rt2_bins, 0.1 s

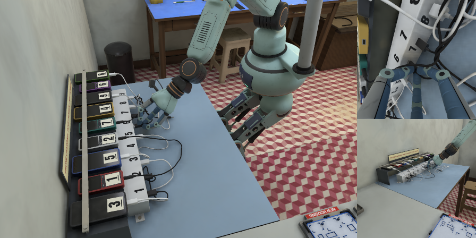R 603 357 36, 73 10 -68, -69 9 -72, 5, tips 0 -14 146, 8 5 144, -7 5 144. Base. Camera 655 1061 672, -18 -73 -66, -97 25 0

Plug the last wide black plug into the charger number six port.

0 129 128 128 128 128 128 248 128 125 129 131 126 131 125 126 130 128 128 128
